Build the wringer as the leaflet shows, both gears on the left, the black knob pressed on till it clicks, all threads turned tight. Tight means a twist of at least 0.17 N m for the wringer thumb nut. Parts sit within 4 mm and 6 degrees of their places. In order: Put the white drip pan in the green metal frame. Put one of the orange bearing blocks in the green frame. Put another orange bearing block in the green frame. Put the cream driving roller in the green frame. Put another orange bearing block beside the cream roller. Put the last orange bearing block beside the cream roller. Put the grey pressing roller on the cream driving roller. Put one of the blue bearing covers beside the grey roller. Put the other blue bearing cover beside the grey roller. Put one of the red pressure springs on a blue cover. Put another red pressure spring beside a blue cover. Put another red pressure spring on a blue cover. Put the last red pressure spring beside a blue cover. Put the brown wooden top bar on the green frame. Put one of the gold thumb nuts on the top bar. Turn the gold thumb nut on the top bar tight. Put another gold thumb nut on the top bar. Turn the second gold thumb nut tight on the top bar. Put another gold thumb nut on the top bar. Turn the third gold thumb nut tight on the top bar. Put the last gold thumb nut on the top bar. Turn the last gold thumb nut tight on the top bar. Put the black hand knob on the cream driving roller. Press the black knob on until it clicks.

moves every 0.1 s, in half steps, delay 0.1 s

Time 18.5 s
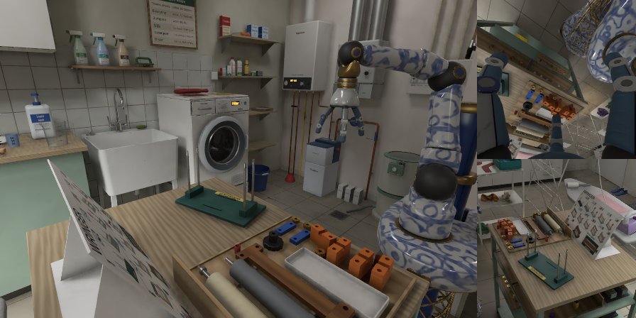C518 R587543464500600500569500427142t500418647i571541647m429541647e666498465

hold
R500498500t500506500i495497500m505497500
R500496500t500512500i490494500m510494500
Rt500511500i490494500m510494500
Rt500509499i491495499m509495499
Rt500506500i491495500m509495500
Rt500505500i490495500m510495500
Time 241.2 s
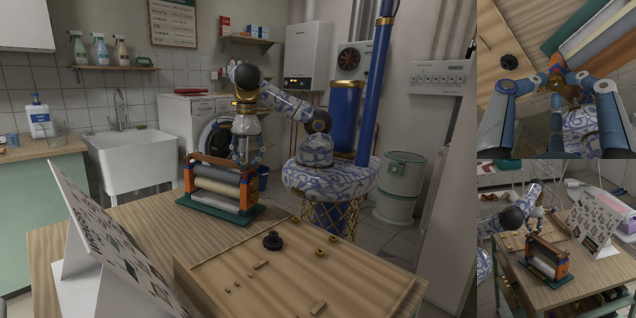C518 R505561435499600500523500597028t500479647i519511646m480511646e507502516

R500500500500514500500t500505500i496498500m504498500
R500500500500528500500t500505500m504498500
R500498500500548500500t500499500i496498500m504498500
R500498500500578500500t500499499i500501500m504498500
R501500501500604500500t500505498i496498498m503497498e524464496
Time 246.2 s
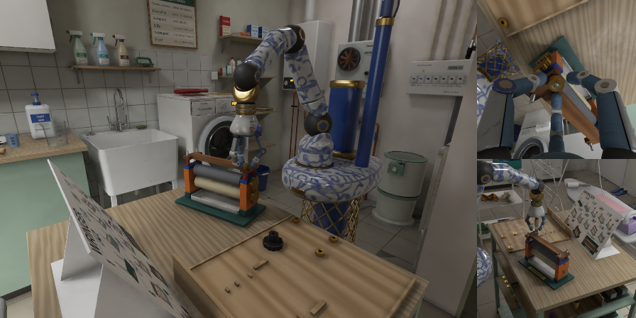C518 R504561435499600501400499495034t500475646i522513646m479512646e545467498

R500500500500382500500
R500500500499382499500
R501500499501382499500e466518522
R499500499501382499500
R499500499500382500500
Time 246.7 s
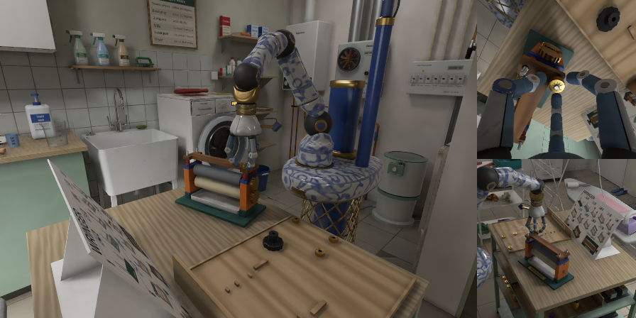C518 R504561435500600501459501409034t500475646i522513646m479512646e536471504

R501500499500382500500e464522523
R503500500500384500500
R500500500501382499500
R500500500501382499500e456536523
R501500499500382500500
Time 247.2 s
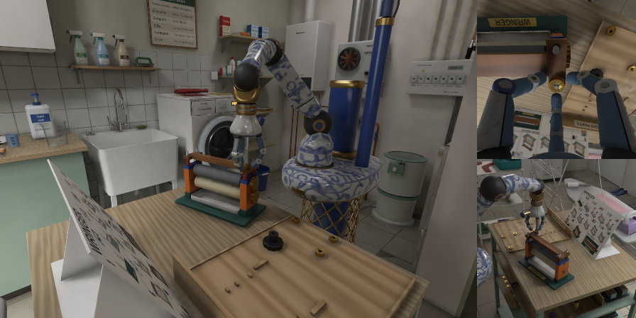C518 R504561435499600502563502422034t500475646i522513646m479512646e526478510

R501500501500382500500
R501500501500382500500e459542518
R501500501500384500500
R500500500500392500500
R500500500500432500500
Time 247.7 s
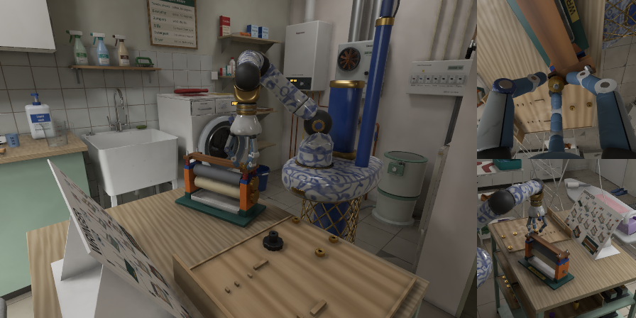C518 R504561435498600501598501518034t500475646i522513646m479512646e516489514

R500500500501474499500
hold
hold
R503502500500502500500t500502500i498499500m502499500
R503502500500504500500t500505500i496498500m504498500
R501500499500508500500
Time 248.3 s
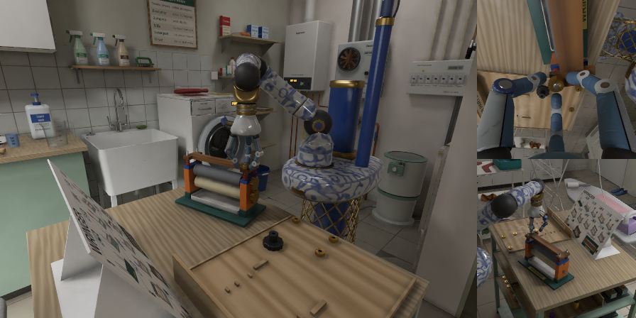C518 R505561435499600501596501529033t500476646i521512646m479512646e515490514

R501500499500512500500t500505500i496498500m504498500
R500500500500528500500t500504500i496498500m504498500e504494499
R500498500500548500500t500499500i496498500m504498500
R500498500500578500500t500499500i496498500m504498500
R500500500500604500500i496497500m500499500
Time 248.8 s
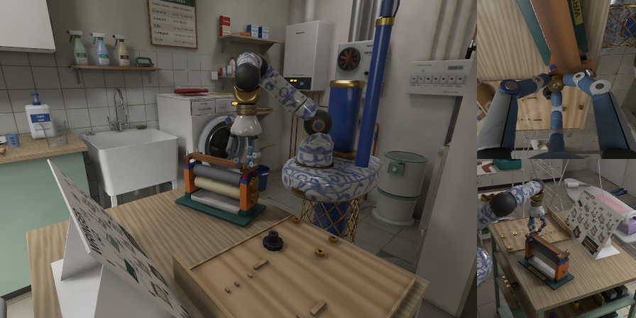C518 R505561435499600501600501500022t500479647i516509647m485510647e518486513

R499500499500616500500t500502500i499499500m501499500e537462484
R499498499501618501500t500509496i490495495m509494495
R497498500501618501500t500516493i481490489m518489489
R500498500499616501500t500519490i476487484m523485484e539468482
R499498501499602501500
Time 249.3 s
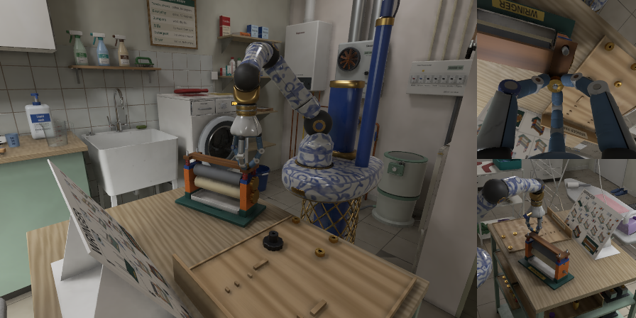C518 R505561435499600502548502412018t500481646i514508646m487509646e529476508

R499498501500584500500i478488485
R499496501500576500500m521485485
R499496501500572500500i479487485
R500496503500562500500
R500496503500552500500e513492493
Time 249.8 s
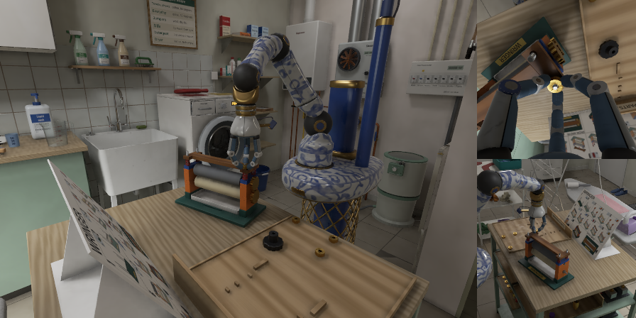C518 R504561435500600501469501405017t500482646i514507646m488509646e536471504

R501496501500548500500
R501496501500546500500
R501496501501546501500
R501496501500546500500m520484485
R503496503500546500500
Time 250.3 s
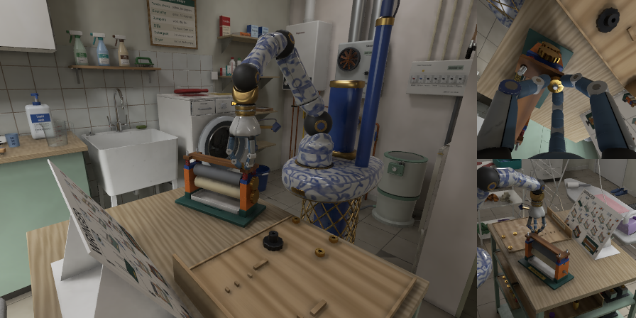C518 R504561435500600501435501424017t500481646i514507646m488510646e539469501

R503496503500546500500
R503496503500546500500e510496496
R503496503500546500500
R503496503500546500500
R503496503500546500500
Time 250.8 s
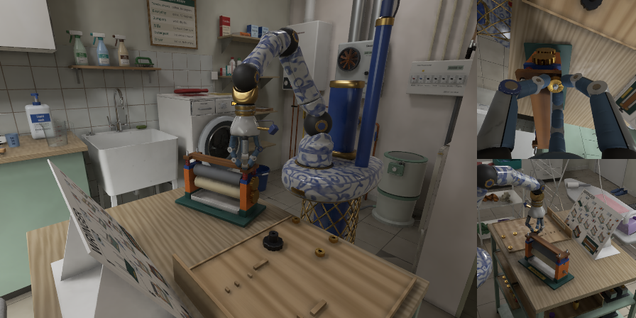C518 R504561435500600501409500459017t500482646i514507646m488510646e542468500

R504496501500546500500m520483485
R504496501500546500500
R504496501500546500500
R504496501500546500500
R504496501500546500500m519482485
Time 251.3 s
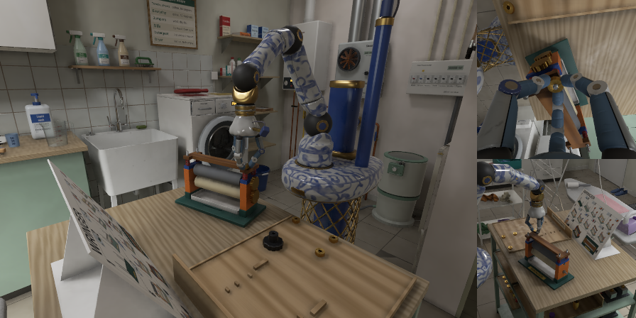C518 R504561435500600500400500501017t500482646i514507646m488510646e545467498

R504496501501548499500e503498497
R503496500501548499500
R503496500500546500500
R504496499501546501500i477490485m518481485
R504496499500546500500
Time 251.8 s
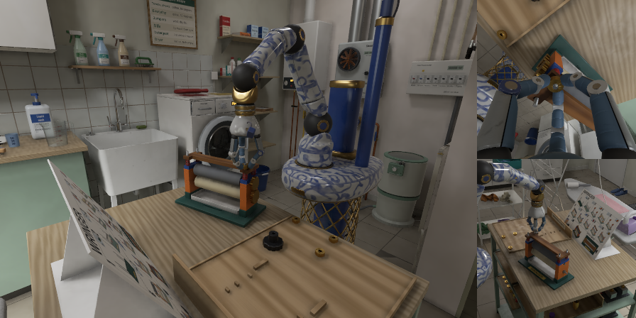C518 R504561436500600500410500544017t500481646i515506646m489510646e547466496

R504496499500546500500
R504496499500544500500i476490485m517480485
R504496499500534500500
R504496499500522500500m516478485
R503496497500518500500
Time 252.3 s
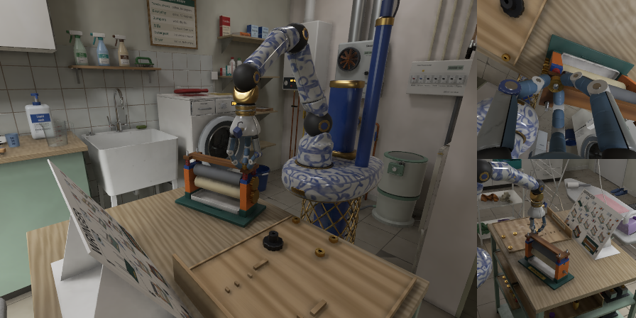C518 R504561436500600500432499573018t500482646i515506646m489511646e549465495

R503496497500516500500
R503496497500516500500i475491485m515478485
R500500500500498500500
hold
Rt501518491i475492485m515477485
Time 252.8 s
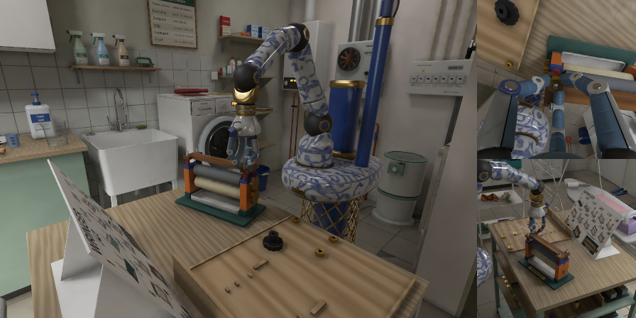C518 R504561436499600500437499578017t500481646i515506646m489510645e549465495

R501498499
hold
Rt501515493i480492488m514482488
Rt500506498i492497497m505493497
Rt500499500i501500500m499500500
Rt500499500i501501500m499500500
Rt500498500i501501500m498500500
Rt500498499i501501499m498500499
Rt500495500i504503500m494501500
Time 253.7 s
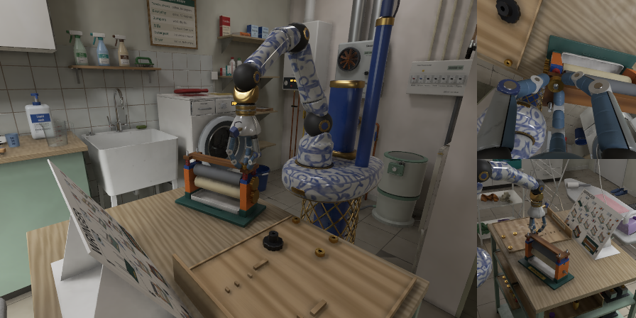C518 R504561436499600500437499577023t500479646i517507647m487512646e549465495

Rt500494500i506505500m490502500
Rt500497500i505505500
Rt500499500m495501500
hold
R500498500
